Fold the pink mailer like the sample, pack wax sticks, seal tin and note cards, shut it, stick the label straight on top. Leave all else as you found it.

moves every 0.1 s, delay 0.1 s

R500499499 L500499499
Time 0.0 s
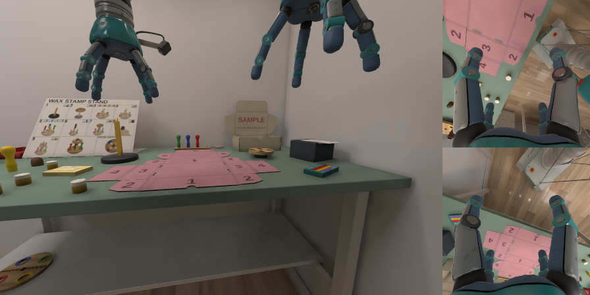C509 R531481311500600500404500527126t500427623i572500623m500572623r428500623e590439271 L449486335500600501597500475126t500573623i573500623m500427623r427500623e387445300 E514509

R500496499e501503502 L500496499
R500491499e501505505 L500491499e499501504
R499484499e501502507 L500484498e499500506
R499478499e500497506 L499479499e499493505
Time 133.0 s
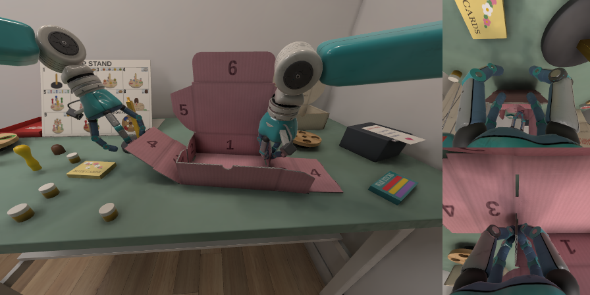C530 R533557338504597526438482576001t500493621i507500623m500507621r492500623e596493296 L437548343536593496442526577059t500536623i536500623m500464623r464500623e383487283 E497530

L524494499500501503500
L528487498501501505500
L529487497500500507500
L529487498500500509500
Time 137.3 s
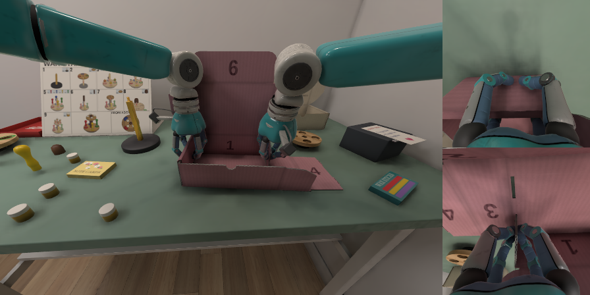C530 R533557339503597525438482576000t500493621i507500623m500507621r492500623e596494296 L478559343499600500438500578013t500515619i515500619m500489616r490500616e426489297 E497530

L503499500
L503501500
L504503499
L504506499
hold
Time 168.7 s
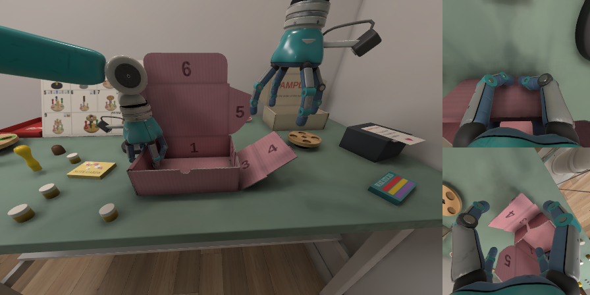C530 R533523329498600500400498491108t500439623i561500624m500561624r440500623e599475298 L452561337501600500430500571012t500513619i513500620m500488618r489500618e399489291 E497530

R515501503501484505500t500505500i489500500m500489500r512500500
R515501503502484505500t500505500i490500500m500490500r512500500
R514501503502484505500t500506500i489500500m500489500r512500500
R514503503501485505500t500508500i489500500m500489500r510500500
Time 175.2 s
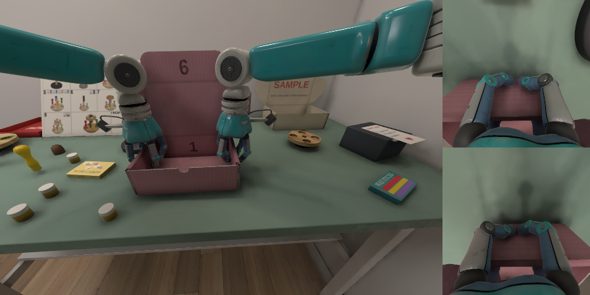C530 R508559338501600500432500427012t500489618i513500618m500514615r486500615e569494302 L452561337501600500430500571012t500513619i513500620m500488618r489500618e398489291 E497530

R495498499
Rm500477485r524500484
R496499499t500522484m500477484
hold
R497499499
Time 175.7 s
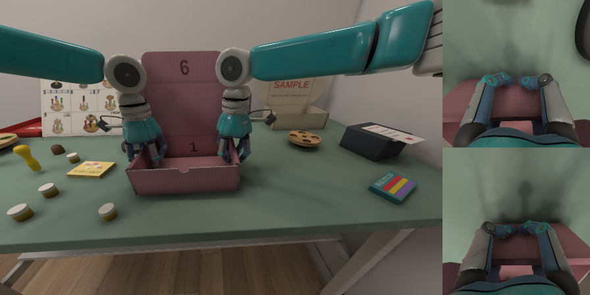C530 R508559337500600499432500427011t500489619i512500620m500514617r486500617e569494302 L452561337501600500430500571012t500513619i513500620m500488618r489500618e398489291 E497530

R498499499
hold
R498499500
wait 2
R498500499
R498503499
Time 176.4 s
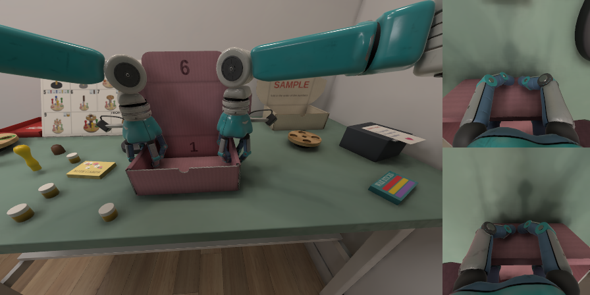C530 R508559337500600499432500427011t500489619i512500620m500514617r486500617e569494302 L452561337501600500430500571012t500513619i513500620m500488618r489500618e398489291 E497530

R498506500
R498507500
R498507500
L500512498
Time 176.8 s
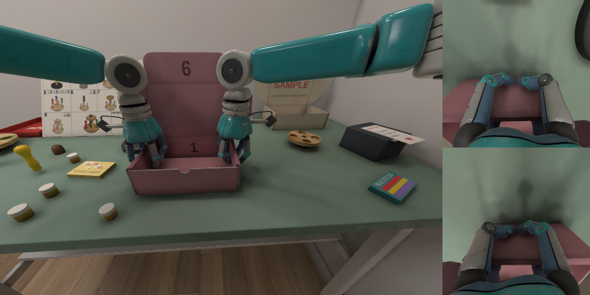C530 R508560338500600500432500427011t500489619i512500620m500514617r486500617e569495302 L452561337501600501430500571012t500513619i513500620m500488618r489500618e398489291 E497530

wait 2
R498508500 Lt500481486i469500474m500525482r524500481
Lt500496496i487500491m500508495r508500495
Lt500516503i513500502m500485504r484500504
R498507500 Lt500523504i523500503m500476506r475500506
Lt500525504i527500504m500473506r471500506
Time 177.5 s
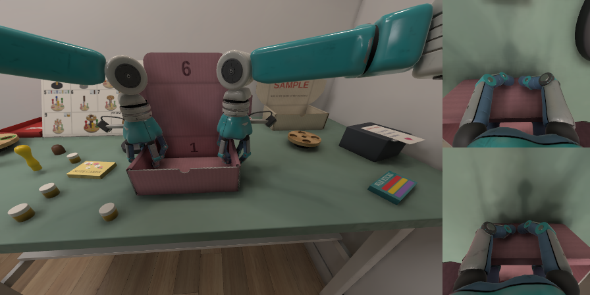C530 R508560338500600500432500427011t500489619i512500619m500514617r486500617e569495302 L452562337500600500430500571016t500516619i514500619m500486617r487500618e399489291 E497530

Lt500512502i517500502r479500504
R498506499 Lt500503500i506500500m500484502r482500502
Lm500487502r486500502
Li499500500m500489502r487500502
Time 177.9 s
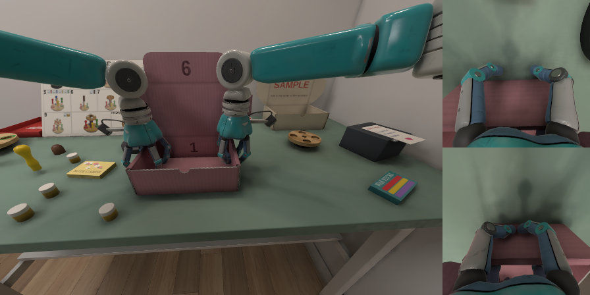C530 R508560338500600500432500427011t500489619i512500619m500514617r486500617e569494302 L452563336501600500430500571058t500538623i537500623m500466622r468500622e399490291 E497530

Lt500499500m500490502r489500502
Lr490500502
hold
Lm500493501r492500502
L500498500
L500494499m500495501r493500502
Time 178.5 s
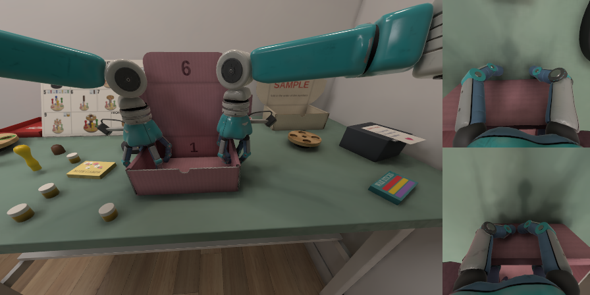C530 R508560337500600500432500427011t500489619i512500619m500514617r486500617e569494301 L452563337501600501430500571062t500536623i536500623m500461623r462500623e398490291 E497530

L500487499m500502500r497500501
L499476498m500506499r506500499
L500467496500499500500m500507499r508500499
L502461492
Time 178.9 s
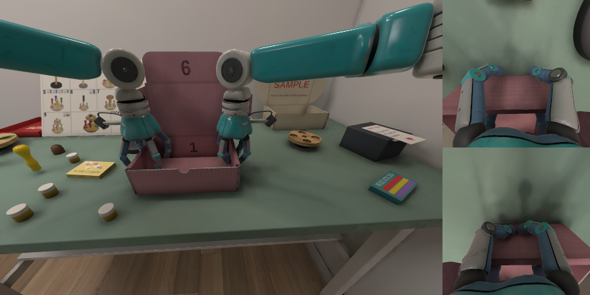C530 R508560337500600499432500427011t500489619i512500619m500514617r486500617e569494301 L452557336501600500430501571064t500536623i536500623m500459624r457500624e397487291 E497530

L508465488501495499500
L517475484502489498500
L524484481502486497500
L529488481502484496500
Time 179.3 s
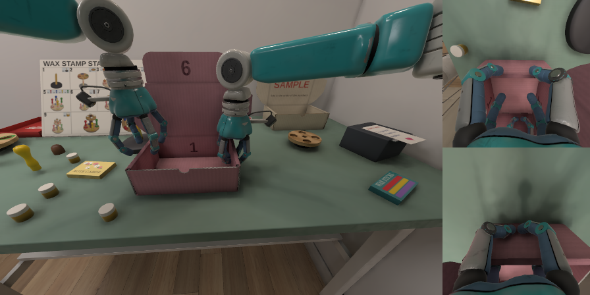C530 R508560337500600500432500427011t500489619i512500619m500514617r486500617e569494301 L455544332502600502426500567060t500536623i536500623m500463623r463500624e394480290 E497530

L531491480503482496500e510497505
L531492480503482496500e510496505
L530493480502482496500
L532495481502482496500
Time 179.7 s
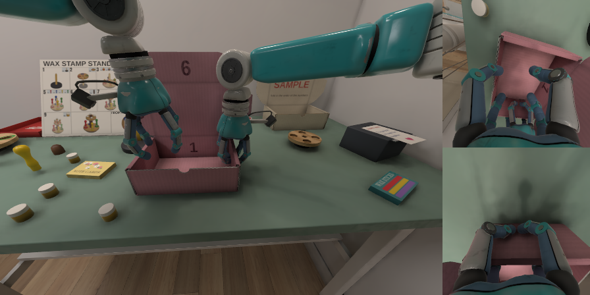C530 R508560337500600499432500427011t500489619i512500619m500514617r486500617e569494301 L469539322507599508410503544060t500536623i536500623m500463623r463500624e398479292 E497530

L535498482502482496500
L538501482502482495500
L539503483502482494500
L539504484502483494500
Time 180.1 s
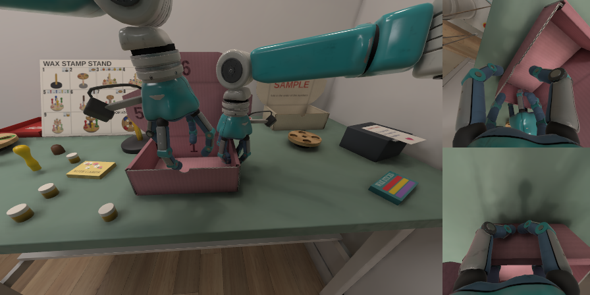C530 R508560337500600499432500427011t500489619i512500619m500514617r486500617e569494301 L484538313511598513402508518060t500536623i536500623m500463623r463500624e407481295 E497530

L538506488502486495500
L536507494501491497500
L530506499500495498500
L522505502
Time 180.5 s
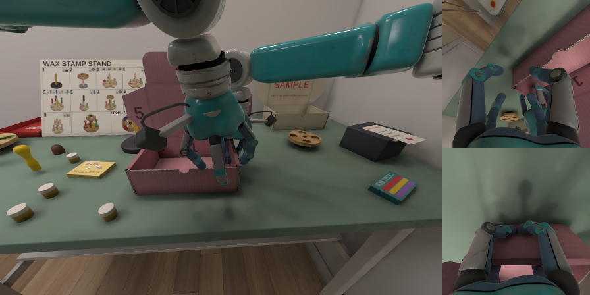C530 R508560337500600500432500427011t500489619i512500619m500514617r486500617e569494301 L501541308515597519401515499060t500536623i536500623m500463623r463500624e421485297 E497530

L512503503
L505500502
hold
L499499500
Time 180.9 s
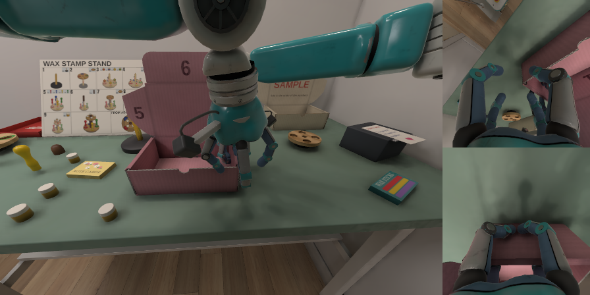C530 R508560337500600500432500427011t500489619i512500619m500514617r486500617e569494301 L508543309515597519401516497060t500536623i536500623m500463623r463500624e427487298 E497530

hold
Rt500518487i473500478m500483489r518500488
Rt500514491i478500485m500488494r512500493
Rt500512493i481500488m500492496r508500496
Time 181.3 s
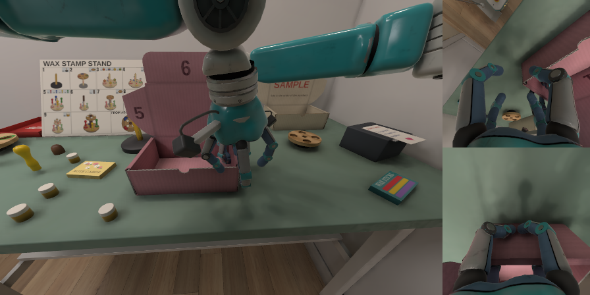C530 R508560337500600500432500427011t500489619i512500619m500514617r486500617e569494301 L508543309515597519401516497060t500536623i536500623m500463623r463500624e427487298 E497530

Rt500510495i484500491m500495498r505500498
Rt500508496i486500492m500498499r503500499
Rt500507497i488500494m500499500r502500500
Rt500506497i490500495m500499500r501500500
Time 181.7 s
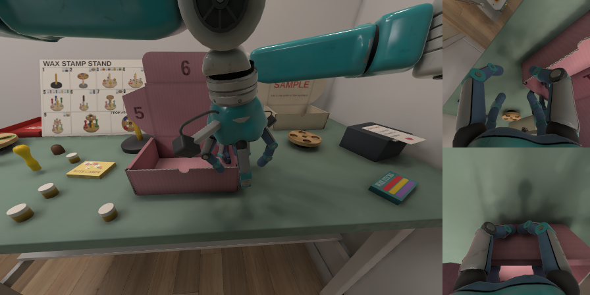C530 R508560337500600500432500427012t500489620i512500619m500515617r485500617e569494301 L508543309515597519401516497060t500536623i536500623m500463623r463500624e427487297 E497530

Rt500505498i492500496m500500501
Rt500504498i493500496r501500500 L500500501
Ri493500497r501500500 L500503502
Ri494500498 L500505502501500501500
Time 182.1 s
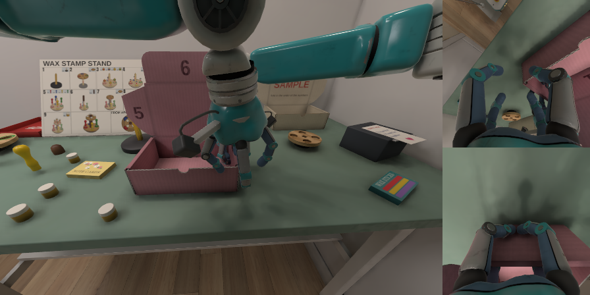C530 R508560337500600500432500427013t500489620i511500619m500516618r485500618e569495301 L508543309515597519401516497060t500536623i536500623m500463623r463500624e427487297 E497530

Ri495501498 L500506502
Rt500503499i495501498m499499499r501501500 L500505502
Ri495501498m499499499r501501500 L500503501
Ri495501498m499499499r501501500
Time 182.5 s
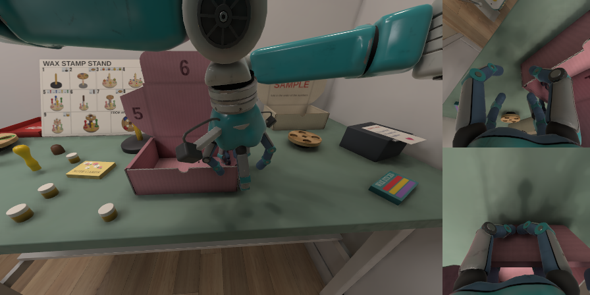C530 R508560337500600500432500427013t500490619i511500619m500516618r484500618e569495301 L508545310514597520401515497060t500536623i536500623m500463623r463500624e428488297 E497530

Ri496501498m499499500r501501500 L500499500
Ri496501498m499499500r501501500
Ri496501498m498499500r501501500 L500499500
Ri496502499m498498500r501502500 L500502500
Ri496502499m498498500r501502500 L500505499
